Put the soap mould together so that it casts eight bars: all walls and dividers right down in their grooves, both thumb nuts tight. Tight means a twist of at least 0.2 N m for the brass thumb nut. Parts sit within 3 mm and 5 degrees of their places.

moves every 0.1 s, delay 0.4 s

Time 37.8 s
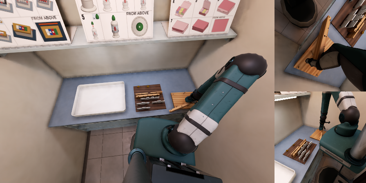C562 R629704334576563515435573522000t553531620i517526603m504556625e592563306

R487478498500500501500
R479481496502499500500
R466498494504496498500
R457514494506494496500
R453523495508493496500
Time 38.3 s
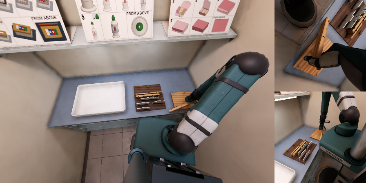C562 R627701334576563515435573522000t563532616i517526603m504556625e590561305

R456524495508493497500
R464520496506494498500
R475513498504496499500
R487506499502498500500
R496502500501499500500
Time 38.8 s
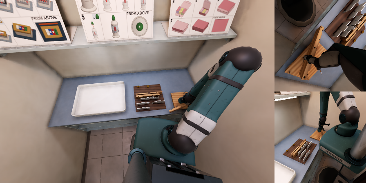C562 R609701332577558526436573523000t564533615i517526603m504556625e583560309

R499500500
hold
hold
hold
Ri503511509m501487492
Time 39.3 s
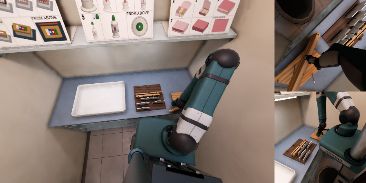C562 R598707331576555535436573524000t564533615i517526603m504556625e581568317

Rm501485491
Ri502511508m501486490
Rm500487489
Ri500503502m500488489
Rm500490489
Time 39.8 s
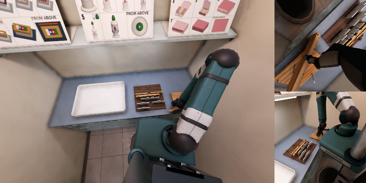C562 R598707331576555535436573524000t564533615i519531608m505549621e580568317

Rm500494492
Rm500497493
Rm500499494
Rm500500495
Rm500500495
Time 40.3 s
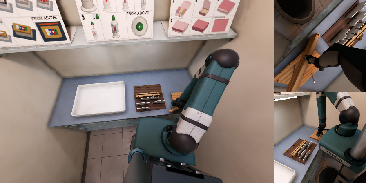C562 R598707331576555535436573524000t564533615i520539614m505531606e580568317

Rm500500495
R501502501t501498500m500500498
R505510501500500499500m500500498
R509519502t501499500m500500498
R510521502499501499500
R509518502t501500500m500500498
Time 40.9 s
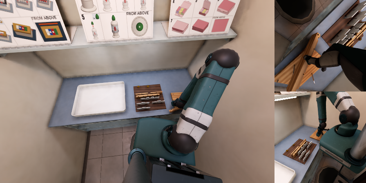C562 R598707331576555535436573524000t564533615i520539614m505528593e580568317

R507514500m500500498
R505510499500500499500m500500498
R503505499t501499500m500500498
Rm500500498
hold
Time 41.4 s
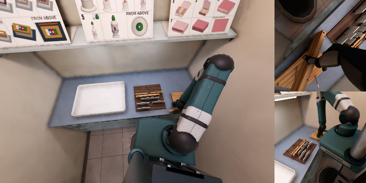C562 R602716332577554534437574524000t566531615i520539614m505528591e585576320

Rt501499500m500501498
Rt491496504
Rt491494504m500501498
Rt490509503m500500498
Rt490511502m500500498
Rt490511502m500500498
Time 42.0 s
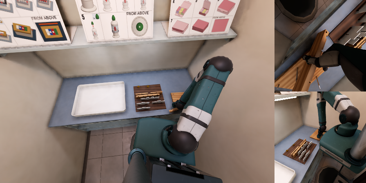C562 R604718332577553534438575524000t567530615i520539614m505528587e587579321

Rt490507502m500501498
Rt490507501m500501498
Rt490506501i500496497m500501498
Rt489506502i500494496m500501498
Rm500501498
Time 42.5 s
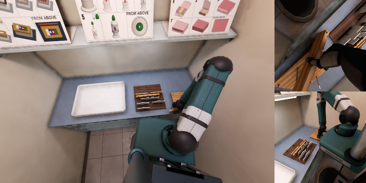C562 R604718332577553534438575524000t553535620i520541615m505529584e587579321

Rt492505501i500496497m500501498
hold
hold
hold
hold
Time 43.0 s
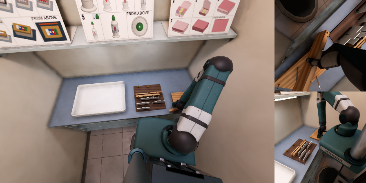C562 R604718332578553534438575524000t551535621i520542615m505531581e587579321

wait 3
R500498500
R500496500
R500494500
R499492500m500501498
R500488500t492504501
R500484500
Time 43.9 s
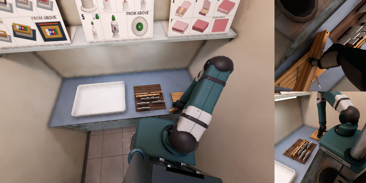C562 R604717332578553534438575524000t550536620i519543616m505531580e587579320

R500483500m500501498
R500485500
R501491499m500501498
R501496499
hold
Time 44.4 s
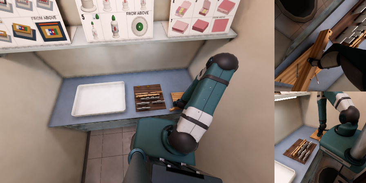C562 R603711332577553534438575524000t549537620i519543616m505532578e585573318

hold
hold
R506488502499501500500
R513478504499503500500
R517481505500508503500
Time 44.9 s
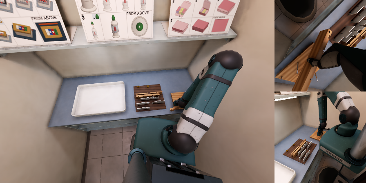C562 R603708332577553534438575524000t549536620i519544616m505533575e584569316

R520490506500513505500
R521496507501515506500
R520498506501516507500
R519498505501516507500
R519498505501516506500
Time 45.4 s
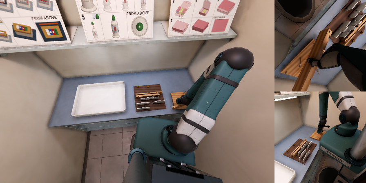C562 R608702333578555530438574527000t549536621i519544616m505533575e583562311

R520498505501516506500
R520499505500516506500
R520499504501516506500
R519499503501516506500
R519499503501516506500
